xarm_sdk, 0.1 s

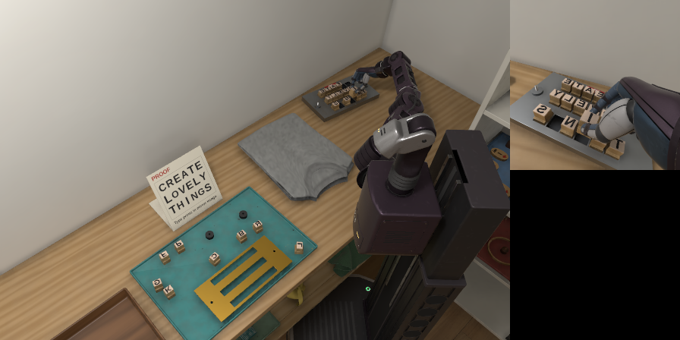R 27 -720 82, 40 26 -88, 55 -83 0, 7, tips 13 25 105, 13 51 105, 6 37 55, -9 35 48, -18 35 44. Base. Camera 384 696 1246, 1 -65 -76, -100 -3 1
arm.set_servo_cartesian([26.8, -720.3, 82.3, 179.9, -28.3, 33.6])
arm.set_gripper_position(71)
arm.move_thumb(13.2, 24.6, 104.7)
arm.move_index(13.0, 50.8, 105.1)
arm.move_middle(5.8, 37.1, 54.6)
arm.move_ring(-8.8, 35.5, 48.1)
arm.move_little(-18.3, 34.8, 44.0)
base.move(0.0, 0.0, 0.0)

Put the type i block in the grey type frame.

arm.set_servo_cartesian([28.5, -718.9, 82.4, 179.9, -28.3, 33.6])
arm.set_gripper_position(0)
arm.move_thumb(14.1, 32.7, 102.6)
arm.move_index(14.9, 43.4, 103.3)
arm.move_middle(5.8, 37.1, 54.5)
arm.move_ring(-8.9, 35.6, 47.8)
arm.move_little(-18.0, 34.8, 44.1)
